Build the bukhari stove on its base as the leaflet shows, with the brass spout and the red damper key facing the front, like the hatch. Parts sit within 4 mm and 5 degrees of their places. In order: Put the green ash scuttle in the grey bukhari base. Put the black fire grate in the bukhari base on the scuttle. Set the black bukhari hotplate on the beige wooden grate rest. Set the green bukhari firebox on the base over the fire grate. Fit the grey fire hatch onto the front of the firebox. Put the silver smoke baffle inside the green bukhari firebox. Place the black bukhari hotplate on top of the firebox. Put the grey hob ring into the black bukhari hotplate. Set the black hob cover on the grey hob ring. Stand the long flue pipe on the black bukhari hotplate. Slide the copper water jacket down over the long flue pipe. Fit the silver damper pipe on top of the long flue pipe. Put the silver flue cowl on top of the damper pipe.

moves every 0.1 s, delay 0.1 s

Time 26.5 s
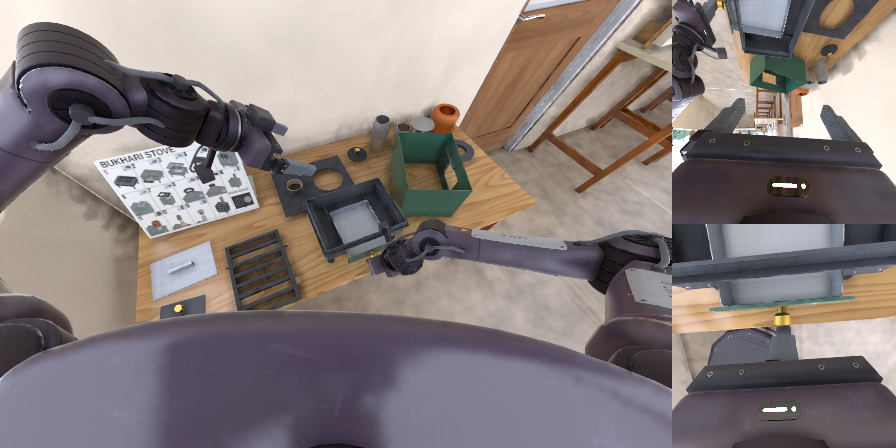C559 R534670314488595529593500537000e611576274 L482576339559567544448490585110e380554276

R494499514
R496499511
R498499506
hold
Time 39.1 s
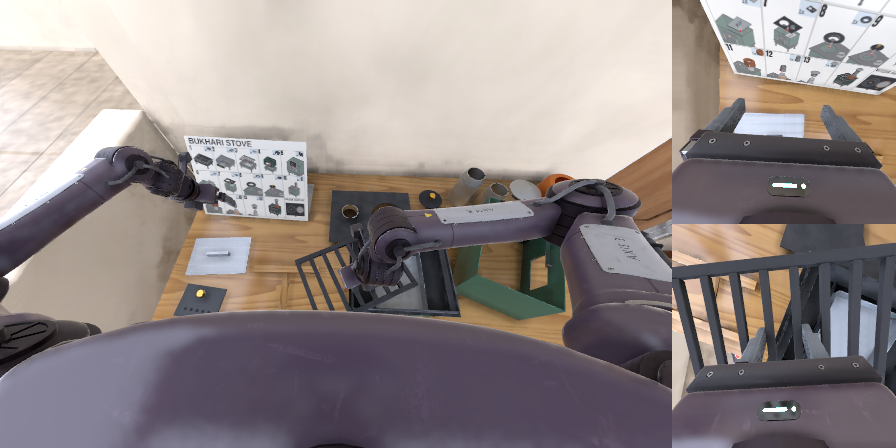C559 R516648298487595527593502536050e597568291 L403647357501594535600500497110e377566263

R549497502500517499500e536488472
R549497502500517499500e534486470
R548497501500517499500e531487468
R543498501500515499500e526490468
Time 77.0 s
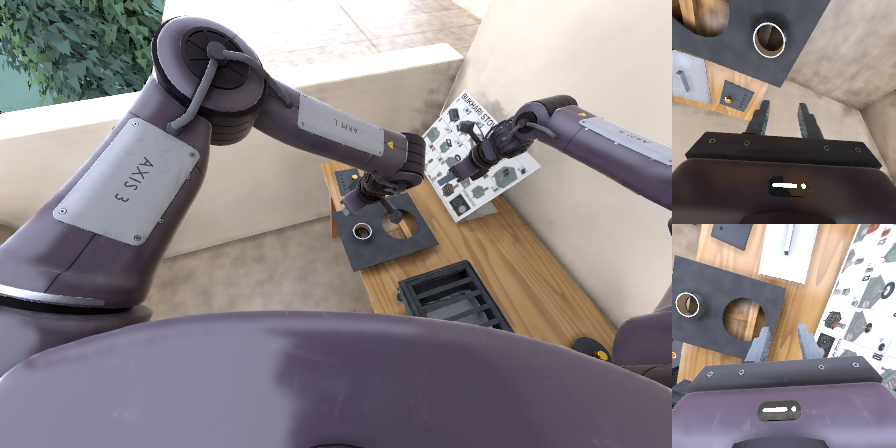C559 R588634368478593529578499562040e616549277 L512634343477593529422500438040e468529308

L500499498500500499500e502502500
Le501501500
hold
L498500499 B499500499
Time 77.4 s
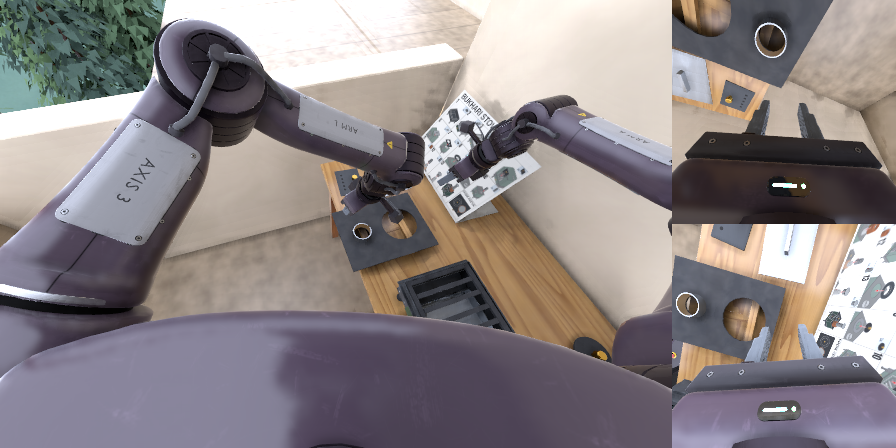C559 R588634369478593529578499562040e616549277 L513634343477593529422500438040e468530308

B492499491
B480496477
B466494461
B455493448
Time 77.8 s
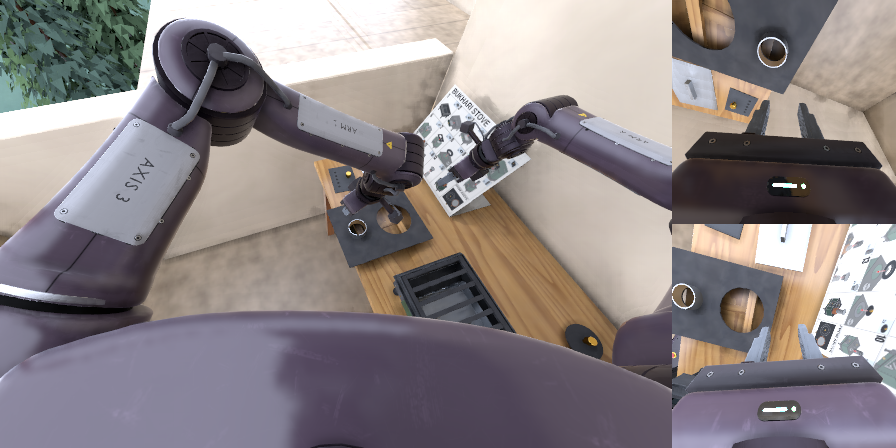C560 R589634367478593528578499562040e616549278 L513635342478593529422500438040e467529307

B447492439
B443491435
B443492435
B447493440
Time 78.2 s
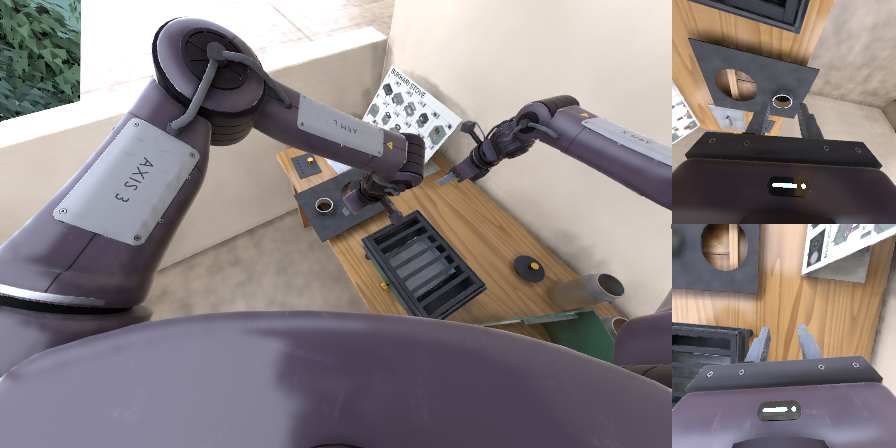C559 R588634368478593529578499562040e614549283 L512634343477593530421500438040e464530311

B455493447
B466494460
B479497475
B491498489
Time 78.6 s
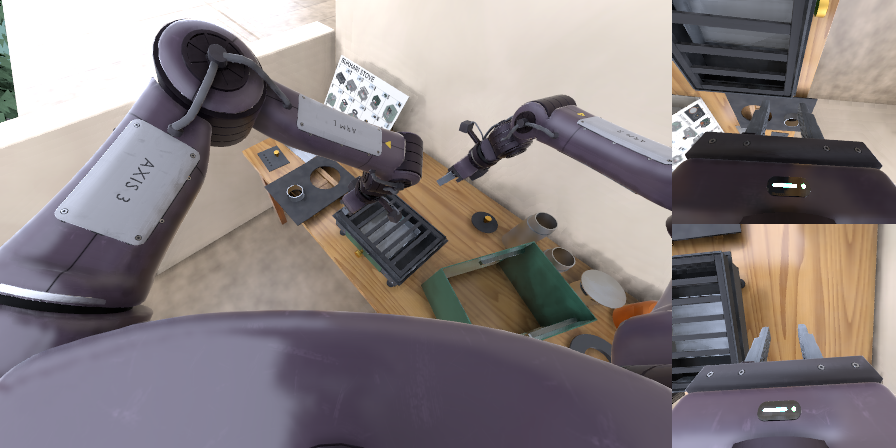C559 R588633370478593529578499562040e614549282 L512634344477593530422501438040e466530311

R497500502500500500500 B492495489
B483488477
B471481460
B460476447
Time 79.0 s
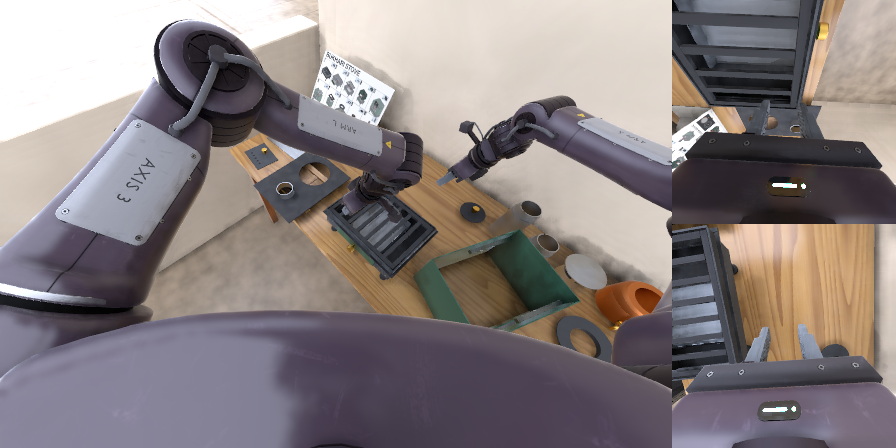C560 R589634367478593528578499562040e616549277 L514635342478593528422500438040e468530306

R505496492 B452472438
L500498497 B450470435
B451471435
B455473440
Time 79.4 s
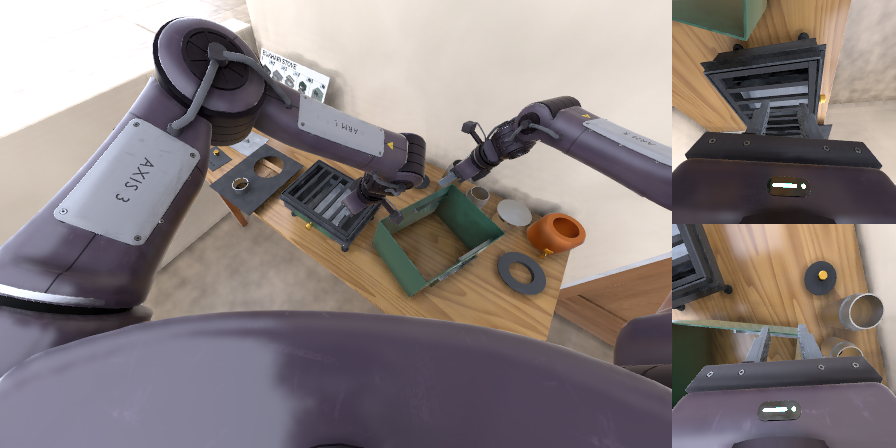C559 R588633368477593530578499562040e613549282 L512634343477593530421500438040e463530311

B462477449
B471483461
B483490476
hold
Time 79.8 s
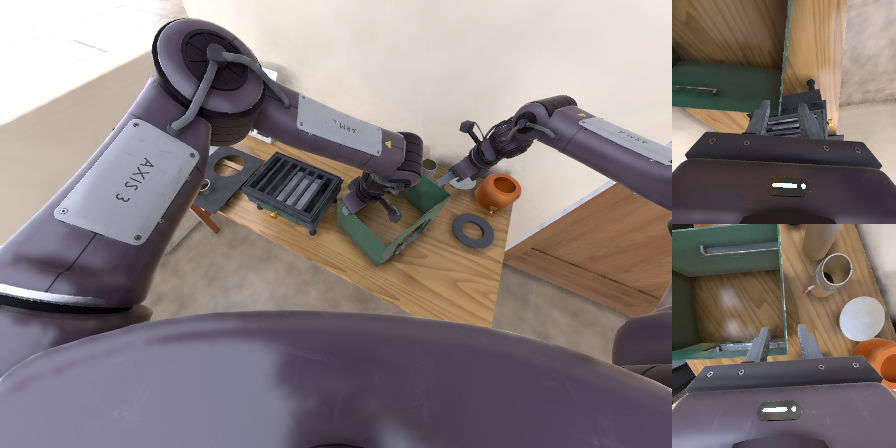C559 R587634369477593530578499562040e614549281 L512634344477593530422500438040e465530311

hold
hold
hold
hold
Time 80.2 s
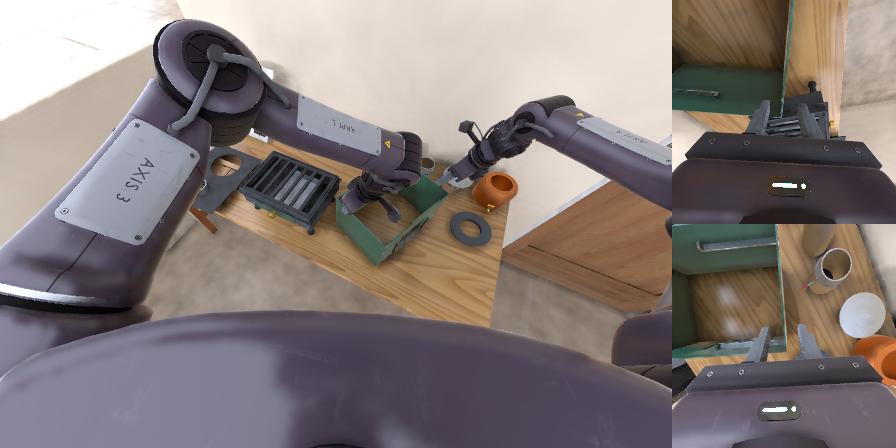C560 R588634368478593529578499562040e617549276 L513635343478593529422500438040e468530307

hold
hold
hold
hold
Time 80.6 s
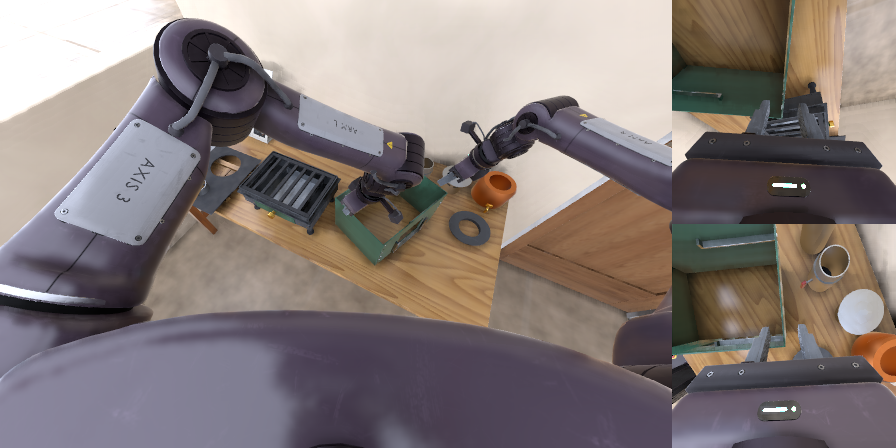C559 R588634369477593529578499562040e616549277 L513634343477593529421500438040e468530309

hold
R496508501 L497508502
R494517503501500501500 L495517505
R493521505 L493521507
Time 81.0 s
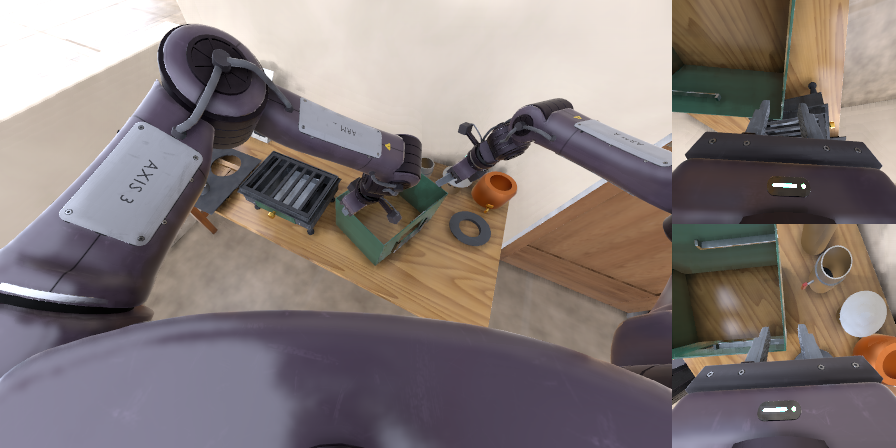C559 R587636369477593529578499562040e616550278 L512637344477593529422500438040e468531309

R493521506 L493520507500499500500e500520503
R492520506 L493519506e499523503
R494518505 L494519505e496525503
R495516503 L494517504e496523503
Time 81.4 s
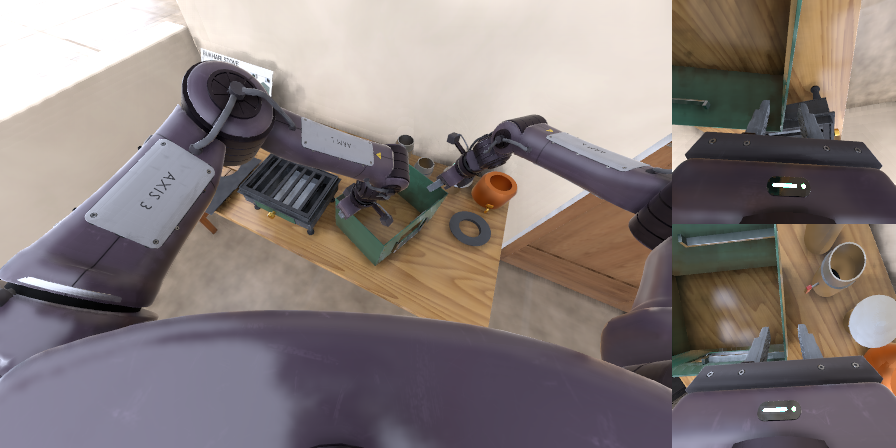C559 R585646372477593530578500562040e612554281 L510647347477593529422500437040e468539310

R495513503 L495514503e500516500
R497508501 L497508501e503509500
Le502505500
hold
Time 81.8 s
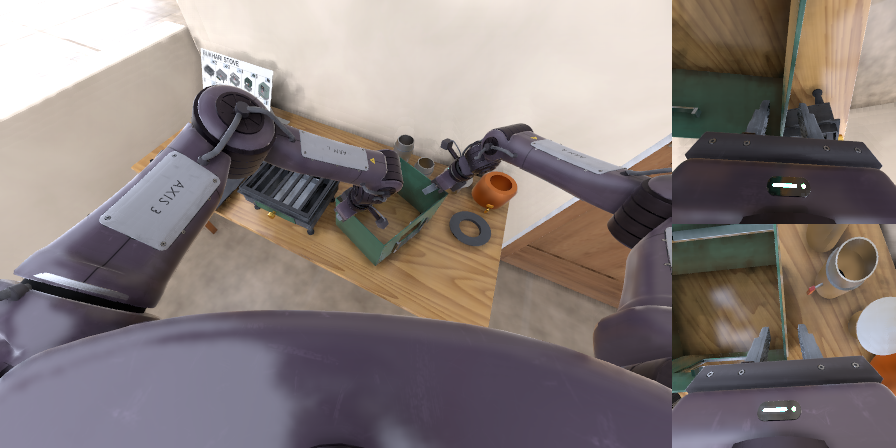C559 R583651374477593530578500562040e609557284 L508652349477593529422500437040e466545310

R499498499500500500460 L499498499500500500460
hold
hold
hold
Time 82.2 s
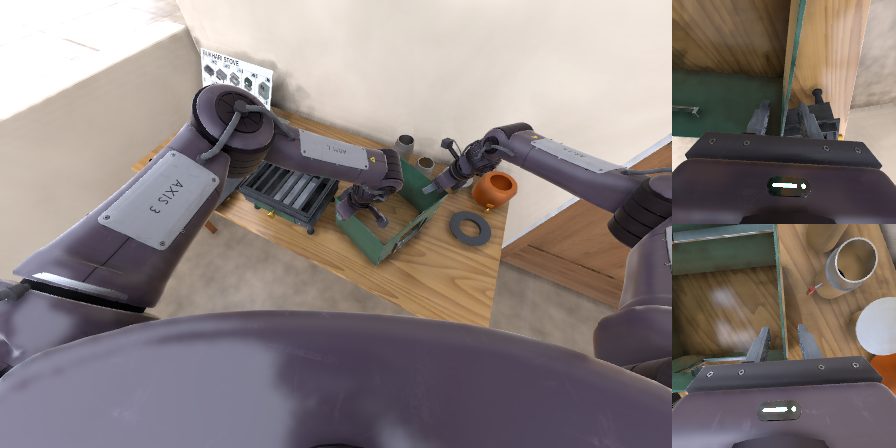C559 R583651374477593530578500562040e609557284 L508651349477593529422500437040e466545310

hold
hold
hold
hold
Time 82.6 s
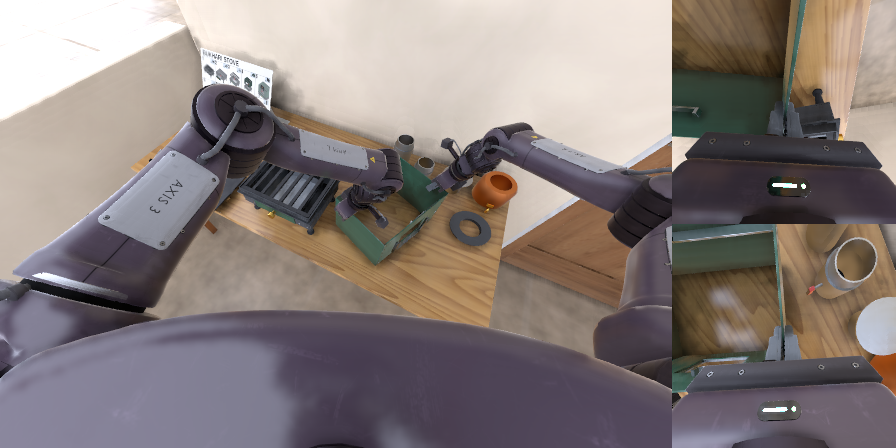C559 R583651374477593530578500562003e609557284 L508651349477593529422500437003e466545310

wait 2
R499488498 L499489499
R499476498 L498477500500501500500
R499460498501501500500 L498462502501502500500
R500451494501502500500 L497453502501503500500
